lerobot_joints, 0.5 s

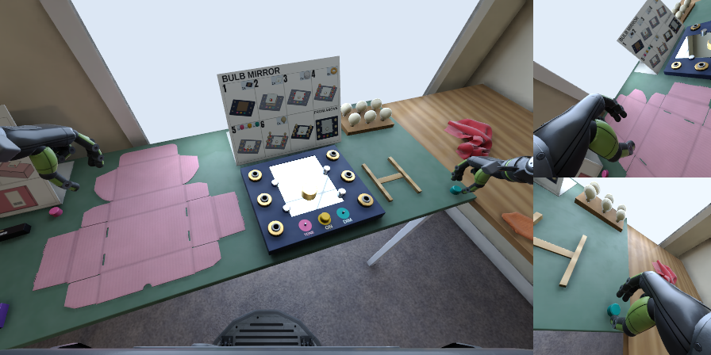R joints 58 68 -75 49 108 -37 -28, 517 -611 45, -1 0 -100, 100 -5 -1, 34, tips 15 22 125, 24 71 126, 6 71 125, -10 40 66, -22 39 60. L joints 70 97 -59 128 86 -62 22, 378 358 268, 1 -1 -100, -98 22 -1, 45, tips 15 -17 124, 24 -77 125, 6 -77 125, -10 -40 66, -22 -39 59. Torso joints 427. Base. Head 0 52. Camera 96 -1 610, 62 0 -78, 0 -100 0
{"right_j1.pos": 57.9, "right_j2.pos": 67.8, "right_j3.pos": -74.9, "right_j4.pos": 49.4, "right_j5.pos": 107.8, "right_j6.pos": -36.9, "right_j7.pos": -28.0, "right_grip.pos": 35, "right_thumb_x.pos": 15.3, "right_thumb_y.pos": 22.2, "right_thumb_z.pos": 124.7, "right_index_x.pos": 23.5, "right_index_y.pos": 71.3, "right_index_z.pos": 125.8, "right_middle_x.pos": 6.2, "right_middle_y.pos": 71.2, "right_middle_z.pos": 125.5, "right_ring_x.pos": -9.9, "right_ring_y.pos": 40.4, "right_ring_z.pos": 66.2, "right_little_x.pos": -21.6, "right_little_y.pos": 38.8, "right_little_z.pos": 59.8, "left_j1.pos": 70.3, "left_j2.pos": 97.4, "left_j3.pos": -59.2, "left_j4.pos": 128.5, "left_j5.pos": 85.7, "left_j6.pos": -62.0, "left_j7.pos": 22.5, "left_grip.pos": 47, "left_thumb_x.pos": 15.2, "left_thumb_y.pos": -17.0, "left_thumb_z.pos": 124.2, "left_index_x.pos": 23.6, "left_index_y.pos": -76.6, "left_index_z.pos": 125.2, "left_middle_x.pos": 6.2, "left_middle_y.pos": -76.8, "left_middle_z.pos": 125.0, "left_ring_x.pos": -9.7, "left_ring_y.pos": -40.4, "left_ring_z.pos": 66.2, "left_little_x.pos": -21.6, "left_little_y.pos": -39.0, "left_little_z.pos": 59.2, "t1.pos": 427.0, "forward.pos": 0.0, "left.pos": 0.0, "turn_left.pos": 0.0, "pan.pos": 0.0, "tilt.pos": 51.7}

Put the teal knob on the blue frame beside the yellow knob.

{"right_j1.pos": 57.9, "right_j2.pos": 67.7, "right_j3.pos": -74.9, "right_j4.pos": 49.3, "right_j5.pos": 107.8, "right_j6.pos": -36.9, "right_j7.pos": -28.0, "right_grip.pos": 36, "right_thumb_x.pos": 15.4, "right_thumb_y.pos": 21.9, "right_thumb_z.pos": 124.8, "right_index_x.pos": 23.5, "right_index_y.pos": 71.3, "right_index_z.pos": 125.8, "right_middle_x.pos": 6.2, "right_middle_y.pos": 71.4, "right_middle_z.pos": 125.6, "right_ring_x.pos": -9.9, "right_ring_y.pos": 40.4, "right_ring_z.pos": 66.3, "right_little_x.pos": -21.3, "right_little_y.pos": 38.8, "right_little_z.pos": 59.8, "left_j1.pos": 77.4, "left_j2.pos": 105.0, "left_j3.pos": -61.8, "left_j4.pos": 110.7, "left_j5.pos": 101.4, "left_j6.pos": -66.3, "left_j7.pos": -3.9, "left_grip.pos": 47, "left_thumb_x.pos": 15.6, "left_thumb_y.pos": -16.8, "left_thumb_z.pos": 123.9, "left_index_x.pos": 23.6, "left_index_y.pos": -76.7, "left_index_z.pos": 125.2, "left_middle_x.pos": 6.1, "left_middle_y.pos": -76.8, "left_middle_z.pos": 125.0, "left_ring_x.pos": -9.8, "left_ring_y.pos": -40.4, "left_ring_z.pos": 65.5, "left_little_x.pos": -21.1, "left_little_y.pos": -39.1, "left_little_z.pos": 58.4, "t1.pos": 427.3, "forward.pos": -0.1, "left.pos": -0.1, "turn_left.pos": 0.0, "pan.pos": 0.0, "tilt.pos": 51.6}
